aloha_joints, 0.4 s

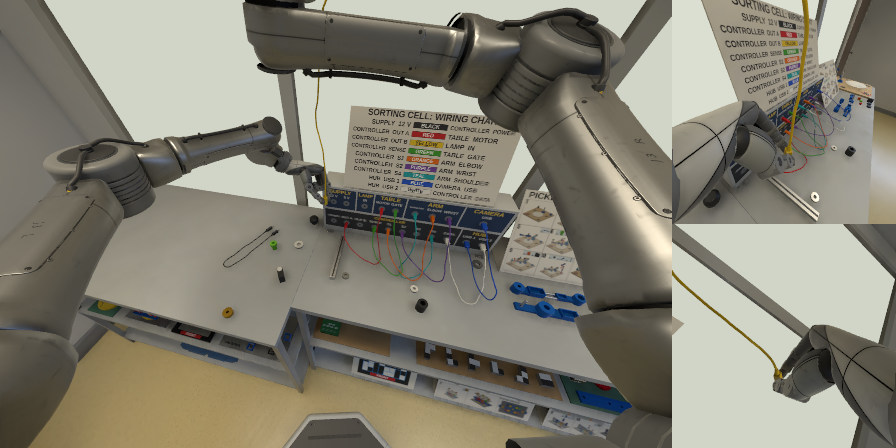R joints 105 32 -69 97 18 -96 -5, 718 -13 1530, 71 -71 1, 70 71 1, 0, tips 17 40 135, 17 61 136, 7 48 68, -11 47 60. L joints 82 39 -77 67 139 -55 -13, 698 16 1070, -52 -39 -76, -60 80 0, 0, tips 17 -41 134, 18 -62 135, 7 -47 76, -11 -43 67. Torso joints 798. Base. Camera 140 -2 1500, 72 -3 -70, -3 -100 0
[1.438, 0.689, -1.347, 1.174, 2.433, -0.965, -0.235, 0.00, 0.017, -0.041, 0.134, 0.018, -0.062, 0.135, 0.007, -0.047, 0.076, -0.011, -0.043, 0.067, 1.840, 0.566, -1.198, 1.689, 0.317, -1.677, -0.087, 0.00, 0.017, 0.040, 0.135, 0.017, 0.061, 0.136, 0.007, 0.048, 0.068, -0.011, 0.047, 0.060, 0.798, 0.000, 0.000, 0.000]

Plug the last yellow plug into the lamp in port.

[1.443, 0.693, -1.344, 1.181, 2.418, -0.965, -0.256, 0.00, 0.021, -0.072, 0.119, 0.024, -0.030, 0.119, 0.007, -0.047, 0.072, -0.011, -0.044, 0.063, 1.820, 0.576, -1.191, 1.713, 0.315, -1.668, -0.079, 0.00, 0.023, 0.057, 0.129, 0.020, 0.043, 0.130, 0.007, 0.048, 0.068, -0.011, 0.047, 0.060, 0.798, 0.000, 0.000, 0.000]
